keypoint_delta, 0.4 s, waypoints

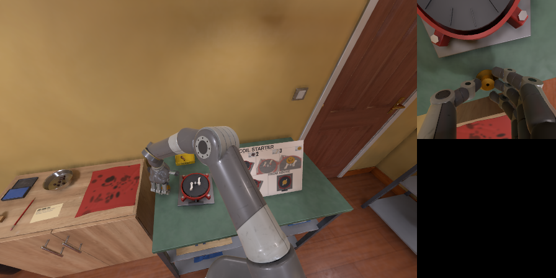R -249 809 506, 0 100 0, -20 0 -98, 25, tips 0 -22 174, 30 19 176, 0 26 178, -30 18 176. Base. Camera 851, 0 66 75, 100 0 0

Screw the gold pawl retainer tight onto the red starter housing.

R500472500497500485503499514t500505498i500500500m500491498r500500500 B500500500
